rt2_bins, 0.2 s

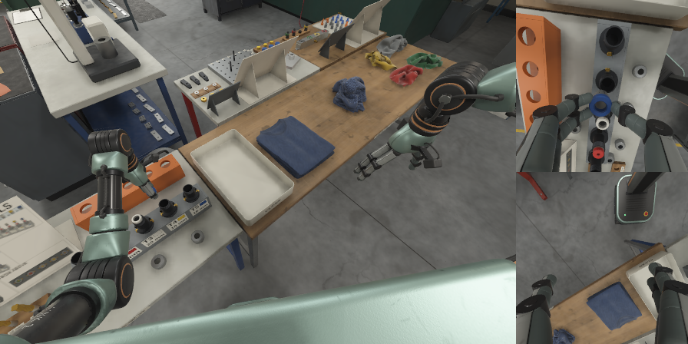R 394 -396 420, 0 0 -100, 0 100 0, 126, tips 0 -75 146, 12 74 147, -12 74 147. L 541 290 242, 0 0 -100, -82 -57 0, 23, tips 0 20 145, 12 -21 146, -12 -20 146. Base. Camera 126 -14 875, 56 -9 -82, -16 -99 0

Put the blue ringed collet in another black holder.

0 128 129 128 128 128 128 0 128 128 128 128 128 128 128 128 128 129 126 128 128 128 128 238 128 128 128 128 128 128 128 128 128 128 128 128
